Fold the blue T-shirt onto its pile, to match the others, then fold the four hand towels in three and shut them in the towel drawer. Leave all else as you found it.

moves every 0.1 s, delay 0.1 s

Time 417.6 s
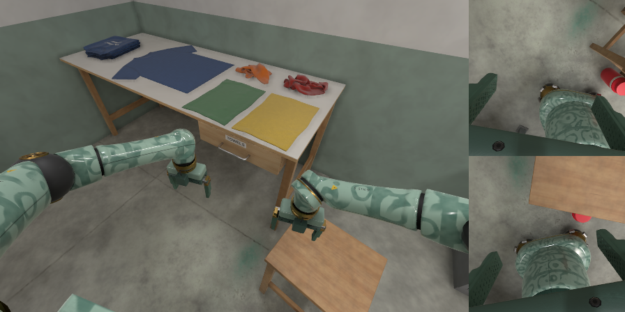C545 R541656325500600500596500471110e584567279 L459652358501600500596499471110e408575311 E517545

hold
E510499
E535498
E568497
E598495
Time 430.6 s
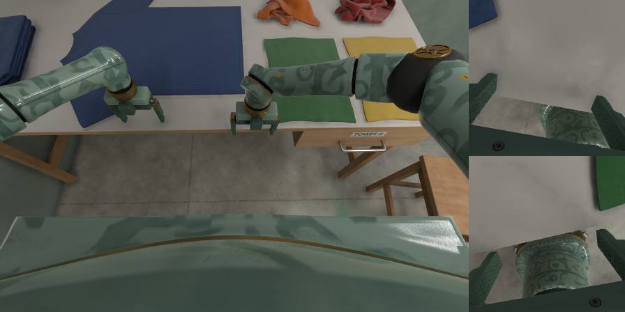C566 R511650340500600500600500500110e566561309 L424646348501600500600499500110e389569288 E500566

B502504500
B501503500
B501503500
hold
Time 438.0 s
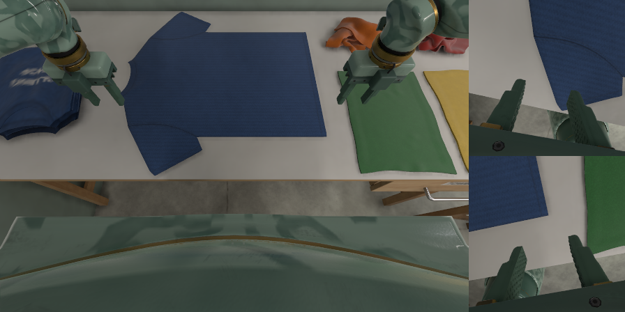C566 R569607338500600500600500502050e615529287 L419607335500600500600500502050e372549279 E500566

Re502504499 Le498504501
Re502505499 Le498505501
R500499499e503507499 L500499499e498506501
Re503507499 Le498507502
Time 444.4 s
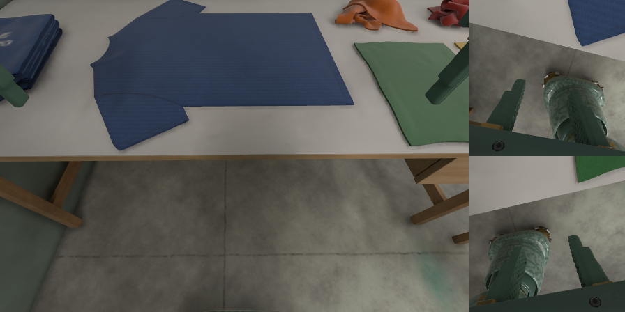C556 R569548307500600500600500502050e622510261 L419548304499600500600501502050e367517259 E500555

hold
hold
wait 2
R499502503500504500494 L502502501500504500500
R499505508500508500500 L503505502500508500500
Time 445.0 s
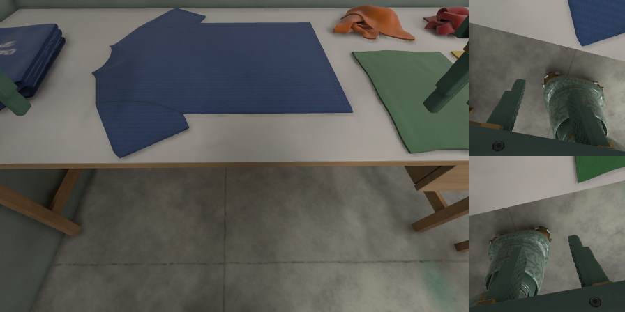C555 R569548307500600500600500501050e622510261 L419548304499600500600501501050e367517260 E500554

R498509513500512500500 L505508505500512500500
R497511515500516500500 L507510506500515500500
R497511517500517500500 L508512506500517500500
R497511518501517500500 L508512506500518500500
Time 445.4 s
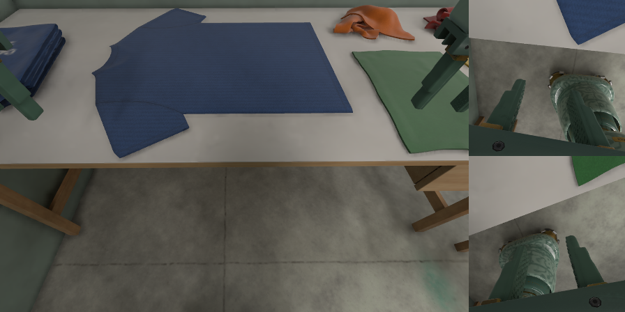C555 R568552312500600500599500485044e620511264 L421552305499600500599501485050e367519262 E500554

R497512518501517500500 L507511507500518500500
R497512517500517500500 L507511507500517500500
R497512517500518500500 L508511506501517500500
R497511517501518500500 L508511506501517500500
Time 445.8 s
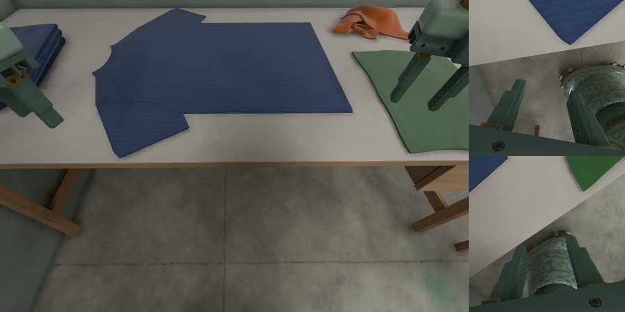C555 R567557319500600499592500460044e617513270 L424557309499600500591500459050e369523266 E500554

R497511517501517500500 L508511506500517500500
R497511517501517500500 L507512506500518500500
R497512518501517500500 L507512507500518500500
R497512518500517500500 L508511506500517500500
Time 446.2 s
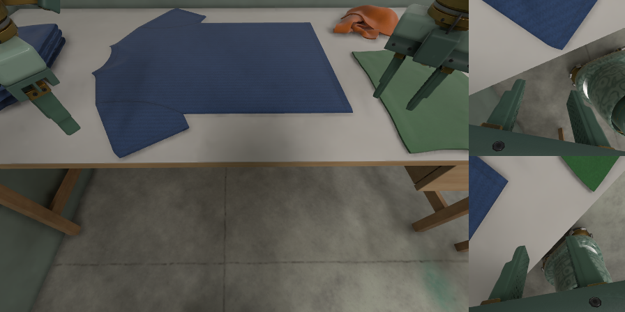C555 R566562327500600500578500437044e614515275 L428562311500600500578500437050e371527270 E500554

R497511517500517500500 L508511506500517500500
R497511517501517500500 L507512506500517500500
R497512517501518500500 L507512506501517500500
R497512518501518500500 L508511506501517500500e507516509
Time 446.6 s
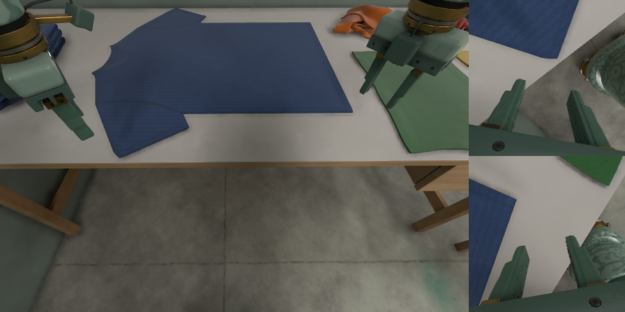C555 R564567335500600499559500419044e610518280 L431567314500600500559500419050e374531274 E500554

R497511518500517499500 L508511507500518500500
R497511517500517500500 L507512507500517500500
R497511517501517500500 L507512506500517500500
R497512517501517500500 L508511506500517500500
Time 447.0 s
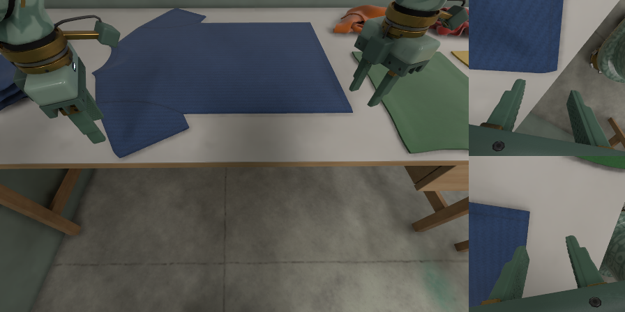C555 R563573343500600499535499406044e606521285 L434573317500600500536500407050e377538278 E500554

R497512517501517500500 L508511506500517500500
R497511517501517500500 L507511506500517500500
R498508514500514500500 L506508505500514500500
R498506509500510500500 L504506503501510500500
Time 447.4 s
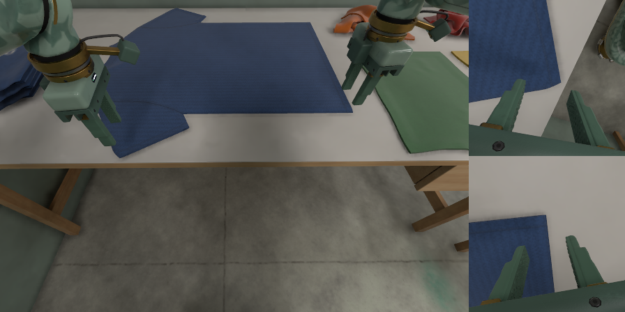C555 R562578351500600500510500401044e601524290 L438578320500600499510499401050e380543281 E500554

R499503504 L502503501501505500500
R500500501
hold
hold
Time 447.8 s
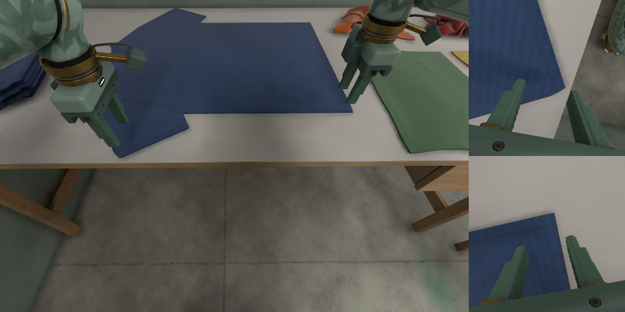C555 R561580353500600499501499400044e598526292 L439580321500600500501500400050e381545282 E500554

hold
hold
R500499499
R500498498 L500499498
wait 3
